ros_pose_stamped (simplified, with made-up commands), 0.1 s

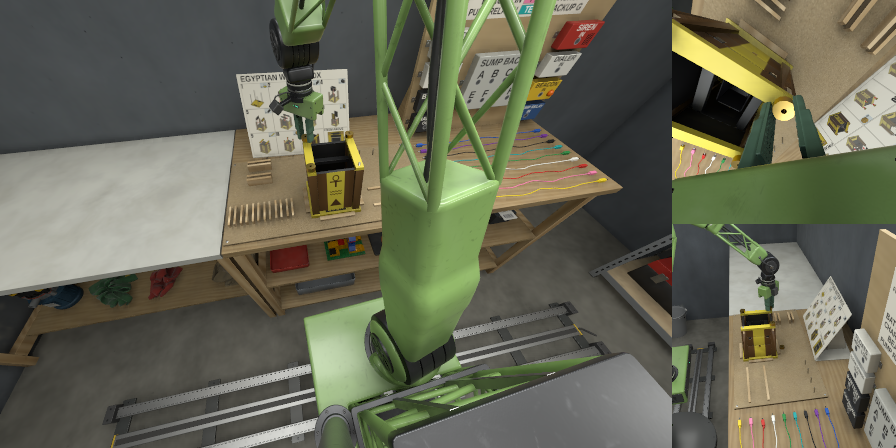R 632 113 196, 0 0 -100, 71 70 0, 24. Camera 11 176 599, 57 -15 -81, -25 -97 0
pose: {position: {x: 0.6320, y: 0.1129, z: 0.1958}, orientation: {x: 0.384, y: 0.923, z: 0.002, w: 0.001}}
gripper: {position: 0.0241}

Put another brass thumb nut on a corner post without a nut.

pose: {position: {x: 0.6320, y: 0.1131, z: 0.1949}, orientation: {x: 0.542, y: 0.840, z: 0.002, w: 0.001}}
gripper: {position: 0.0140}
